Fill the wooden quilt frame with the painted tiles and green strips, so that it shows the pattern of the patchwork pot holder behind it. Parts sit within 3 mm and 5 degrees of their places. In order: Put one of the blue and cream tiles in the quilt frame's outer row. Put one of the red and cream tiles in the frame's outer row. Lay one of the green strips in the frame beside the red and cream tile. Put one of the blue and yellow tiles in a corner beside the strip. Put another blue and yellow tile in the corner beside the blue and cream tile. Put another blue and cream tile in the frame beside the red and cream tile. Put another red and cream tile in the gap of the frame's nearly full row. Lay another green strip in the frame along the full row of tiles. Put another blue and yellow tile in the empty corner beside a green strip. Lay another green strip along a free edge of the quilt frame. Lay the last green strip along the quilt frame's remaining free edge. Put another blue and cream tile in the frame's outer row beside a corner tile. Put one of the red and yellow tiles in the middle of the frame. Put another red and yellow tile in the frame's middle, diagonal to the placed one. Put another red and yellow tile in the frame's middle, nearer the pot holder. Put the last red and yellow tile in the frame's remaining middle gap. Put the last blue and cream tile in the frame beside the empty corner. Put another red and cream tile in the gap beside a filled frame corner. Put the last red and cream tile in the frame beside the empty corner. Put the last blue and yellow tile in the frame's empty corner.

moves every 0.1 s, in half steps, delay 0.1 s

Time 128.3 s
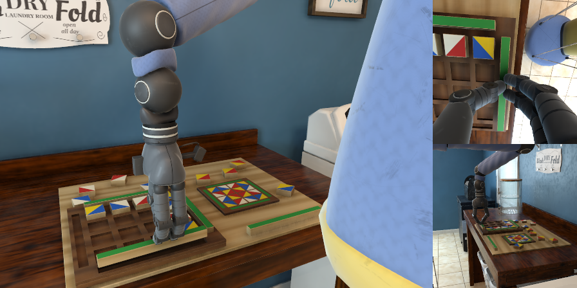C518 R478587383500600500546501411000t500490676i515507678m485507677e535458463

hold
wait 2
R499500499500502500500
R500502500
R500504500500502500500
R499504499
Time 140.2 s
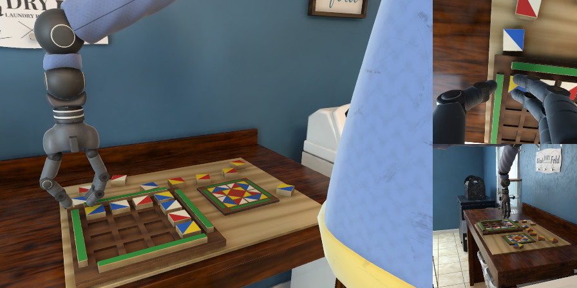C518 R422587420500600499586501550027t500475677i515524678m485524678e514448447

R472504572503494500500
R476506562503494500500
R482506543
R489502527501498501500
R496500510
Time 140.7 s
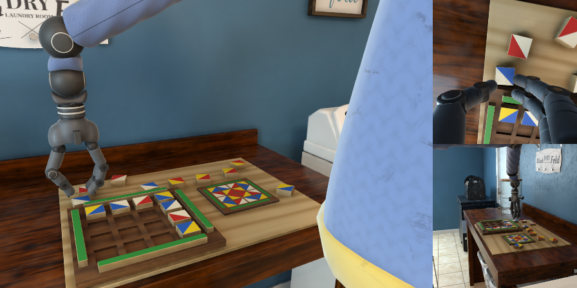C518 R416588436500600500584500554027t500475677i515524678m485524678e512449446

hold
hold
hold
R500510497
R500524500501502499500
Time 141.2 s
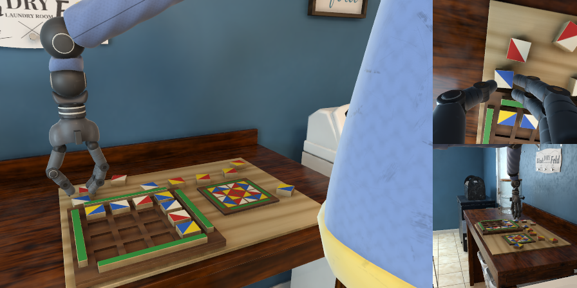C518 R416589437499600500584501555027t500475677i515524678m485524678e512449446

R500528500
R500520497
R500508497
hold
R501500496500500500500
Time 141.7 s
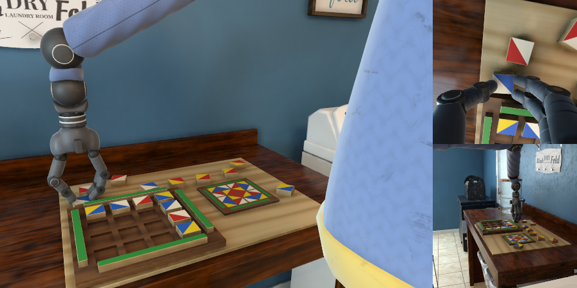C518 R416594438500600500584500554026t500475676i515524678m485524678e511453445

Rt500504500i500494500m500494500
hold
Rt500504501i500499500m500494500
R500500497t500504500m500493499
Rt500499500m500493499
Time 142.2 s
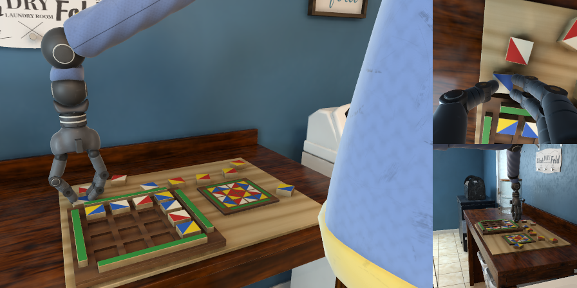C518 R416594438500600500584500554020t500478677i515521679m485520679e511453445

Rt500499499m500497499
Rt500505499i500496499m500497499
Rt500508498i500494498m500495498
Rt500511497i500493498m500493498
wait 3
R501492496
R501480496e497488497
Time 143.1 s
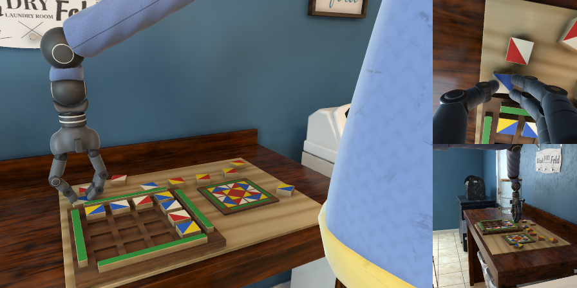C518 R416594438500600500584500554019t500478677i515520678m485519679e511453444

R501462496
R503448494
R516452485
R531460477500502500500
R552476464
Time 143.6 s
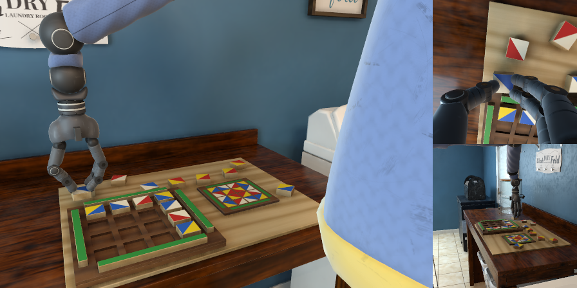C518 R416586437500600500584500554019t500479677i515520678m485520679e513446446

R570490450499502499500
R581496441499504499500
R586498438
R588498436500504500500e540492528
R589498435500504497500
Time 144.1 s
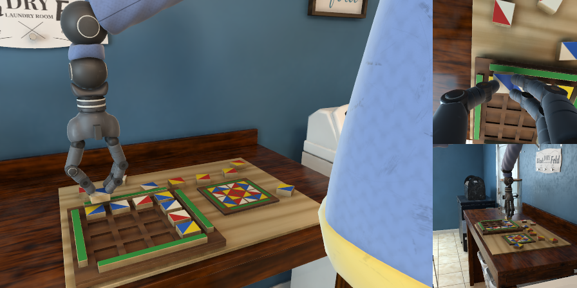C518 R435582424499600500586500552019t500479677i515520678m485520679e525442455

R589498435500504497500
R586498435499504499500
R588500436499504499500
R588500436499504499500
R582502439e519504512
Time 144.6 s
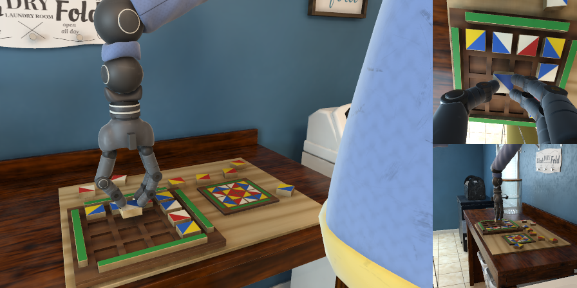C518 R456582410499600500587501549019t500479677i515520678m485520679e534441461

R574504446500502497500
R555512458500502497500
R538520470499502499500
R519520485
R507514493
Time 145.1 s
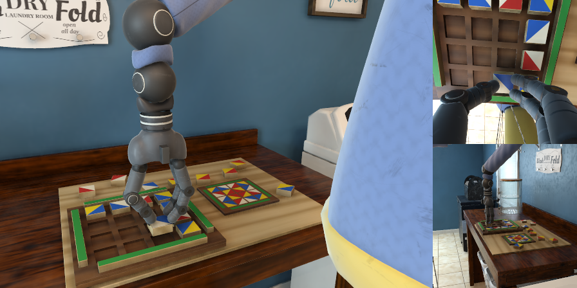C518 R474584397500600500588500547019t500479677i515520678m485520679e537443464

R500506497
hold
hold
hold
R501502496500502500500
R501508493
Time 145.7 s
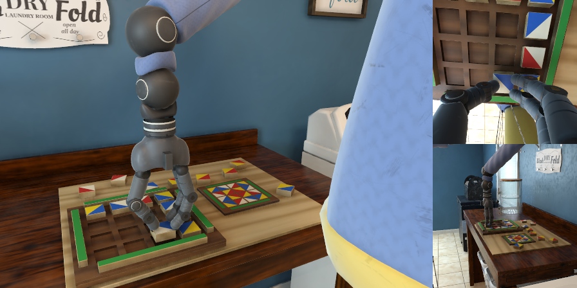C518 R476587396500600500589500546019t500479677i515520678m485520679e537445464

R501512493
R500510494
R500508497
R500508497
hold
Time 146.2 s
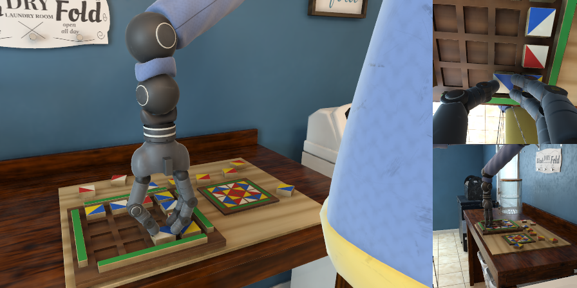C518 R476590395500600499589500546019t500479677i515520678m485520679e537447464

R500500497
hold
hold
Rt500508497i500495498m500493497
R500498497t500503498i500499499m500498498
R500496497t500497500i500503500m500503499
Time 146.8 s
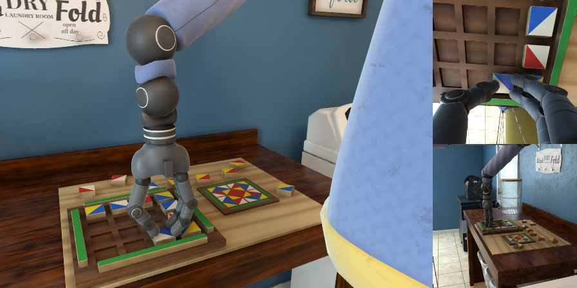C518 R476591395500600499589500546019t500479677i515520678m485520679e537448464

R500494497t500495500i500505500m500505500
R501488499t500495500m500505500
R503484500
R505480510
R508480524501502499500t500501500i500499500m500499500
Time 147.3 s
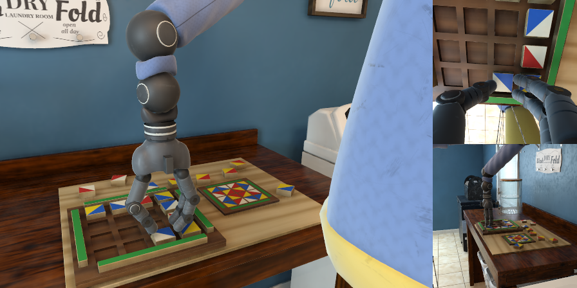C518 R476589395500600500589500546029t500474676i515525678m485525678e537447464

R519486547500504500500t500501500i500499500m500499500
R527492568500506500500e565486532
R534496588500508500500e574484535
R536496595500508500500e578488533
R536496597500508500500
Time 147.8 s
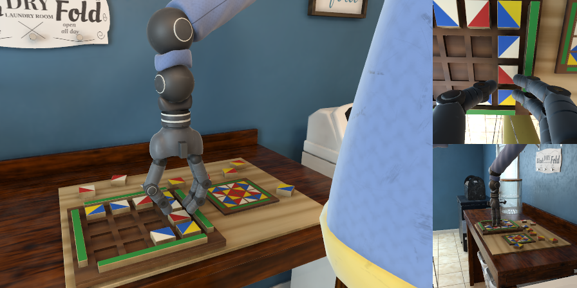C518 R482586412500600500591500541027t500474676i515524678m485524678e550443470

R540502599501508499500
R537496599503508500500
R537498599501508501500
R537496599501508501500
R537496599501508499500e587522523
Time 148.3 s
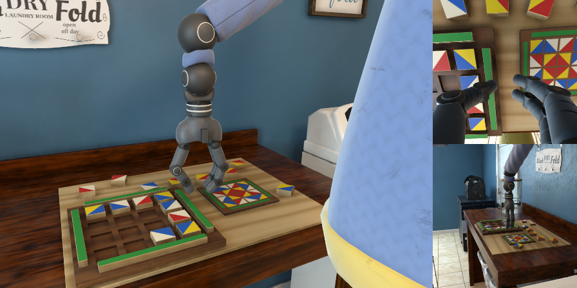C518 R492587439499600500594501535027t500474676i515524678m485524678e572441478

R539498597501508499500e583528519
R540500599501508499500e571516514
R537496599503508500500e564502510
R536496597501508501500e554498506
R537500596500508500500e550502505
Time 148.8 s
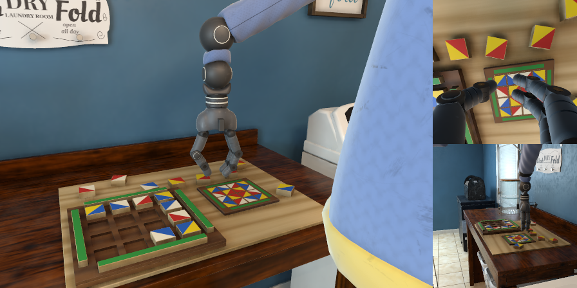C518 R503587465500600500596500528027t500474676i515524678m485524678e592444482

R537500599501508499500
R535504589503506500500
R529506575503506500500
R522504553
R513500531
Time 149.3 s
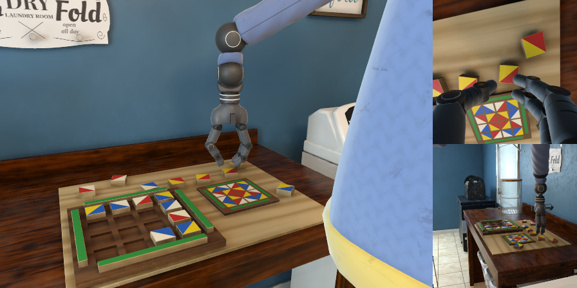C518 R512588488500600500598500522027t500474676i515524678m485524678e603444483

R503498511501502501500
hold
hold
R500496497
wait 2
R501512496500498500500
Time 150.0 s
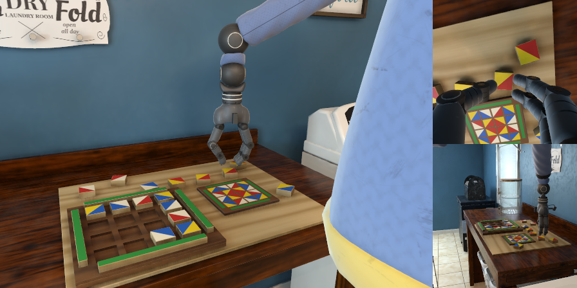C518 R513589491500600500598500521027t500474676i515524678m485524678e605445483

R504524493
R504528493
R501520496
R500510497
hold
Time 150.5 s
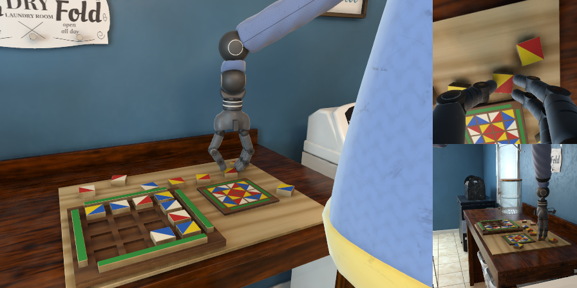C518 R513594491500600500598500522027t500474676i515524678m485524678e604448483

Rt500503500i500496500m500496500
Rt500504500i500495500m500495500
Ri500495500m500495500
Rt500504501i500495500m500495500
Rt500499501i500494500m500495500
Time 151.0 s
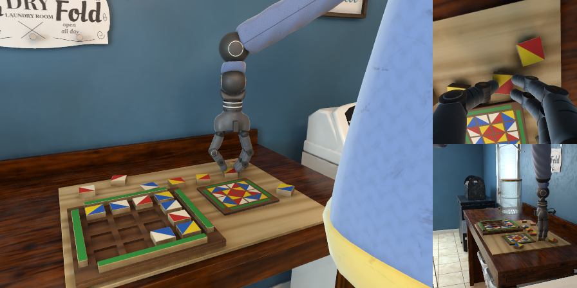C518 R513594491500600500598500522021t500477676i515521678m485521678e604448483

Rt500499500i500494500m500494500
Rt500502499i500499499m500499499
R498502496t500506498i500497498m500498498
Rt500509497i500495498m500496498
Rt500510497i500493498m500493498
Rm500493498
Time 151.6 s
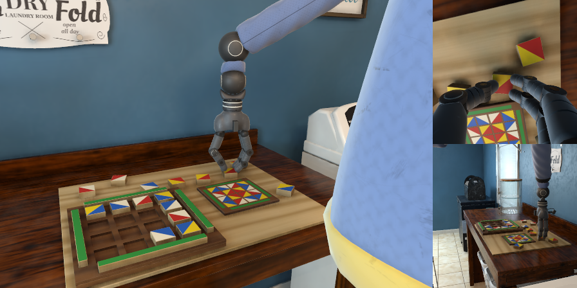C518 R513594491500600500598500522019t500477677i515519678m485519678e604448483

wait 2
R501490496
R501478496e496488499
R498460496
R497450492500502500500
R491452481500508500500
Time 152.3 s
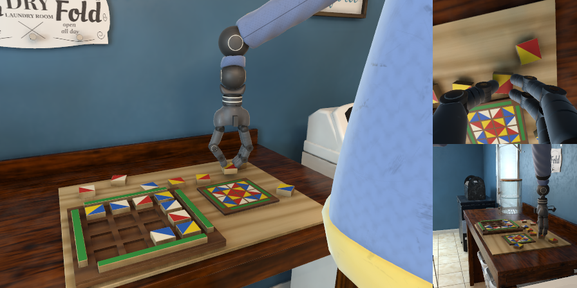C518 R513589490500600500598500522019t500478677i515519678m485519678e604445483

R477458466500516500500
R462476444500528497500
R450490425500538497500
R441498411499544499500e440516497
R437498405500546500500
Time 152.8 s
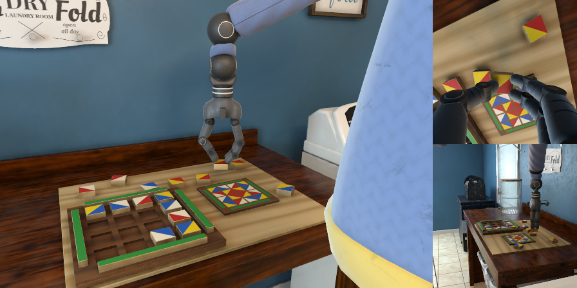C518 R506582480500600500600500503019t500478677i515519678m485519678e600443482

R436496404500548500500
R437498405500548500500
R437498405500548500500e429524489
R436496404500548500500e421520485
R436498404499548499500e424520485
